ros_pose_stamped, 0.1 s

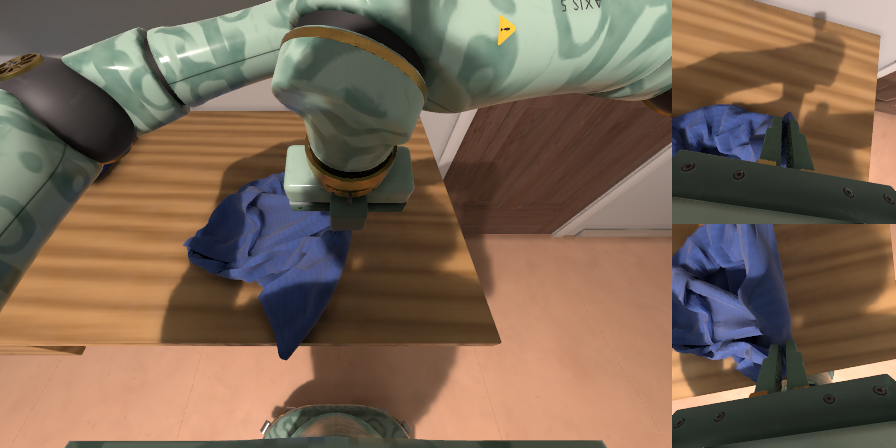R 412 -12 935, 25 0 -97, -1 -100 -1, 7. L 657 -15 931, 52 0 -86, -1 -100 0, 8. Base. Head 0 54. Camera 218 -1 1193, 58 0 -81, 0 -100 0
right_pose: {position: {x: 0.4117, y: -0.0122, z: 0.9354}, orientation: {x: -0.992, y: 0.005, z: -0.127, w: 0.002}}
right_gripper: {position: 0.0073}
left_pose: {position: {x: 0.6566, y: -0.0150, z: 0.9312}, orientation: {x: -0.963, y: 0.006, z: -0.269, w: 0.000}}
left_gripper: {position: 0.0077}
base: {forward: 0.0000, left: 0.0000, turn_left: 0.000}
head: {pan: -0.001, tilt: 0.948}

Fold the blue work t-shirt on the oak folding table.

right_pose: {position: {x: 0.4122, y: -0.0115, z: 0.9352}, orientation: {x: -0.992, y: 0.005, z: -0.127, w: 0.001}}
right_gripper: {position: 0.0076}
left_pose: {position: {x: 0.6571, y: -0.0140, z: 0.9308}, orientation: {x: -0.963, y: 0.006, z: -0.268, w: 0.000}}
left_gripper: {position: 0.0049}
base: {forward: 0.0008, left: -0.0284, turn_left: -0.001}
head: {pan: -0.001, tilt: 0.946}
